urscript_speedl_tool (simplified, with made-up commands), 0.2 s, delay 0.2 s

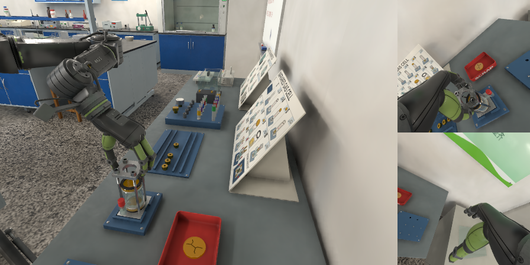R -297 44 42, 0 100 0, 90 0 -44, 96, tips 15 -12 123, 21 106 124, 4 106 125, -13 107 122, -28 104 102. L -155 325 423, 2 100 1, -98 1 20, 53, tips 15 -12 124, 23 -80 125, 6 -80 125, -10 -42 56, -22 -41 51. Base. Camera 467, 1 48 88, 100 -1 0

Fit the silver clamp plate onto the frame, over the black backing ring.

right: speedl(in_tool([0.000, 0.000, 0.000, 0.00, 0.00, 0.00]), a=5)
right: rq_move(0)
right: set_thumb([0.000, 0.000, 0.000])
right: set_index([0.000, 0.000, 0.000])
right: set_middle([0.000, 0.000, 0.000])
right: set_ring([0.000, 0.000, 0.000])
right: set_little([0.000, 0.000, 0.000])
left: speedl(in_tool([-0.001, -0.001, 0.015, 0.00, 0.00, 0.00]), a=5)
left: rq_move(154)
left: set_thumb([0.000, 0.000, 0.000])
left: set_index([0.000, 0.000, 0.000])
left: set_middle([0.000, 0.000, 0.000])
left: set_ring([0.000, 0.000, 0.000])
left: set_little([0.000, 0.000, 0.000])
set_base([0.000, 0.000, 0.00])
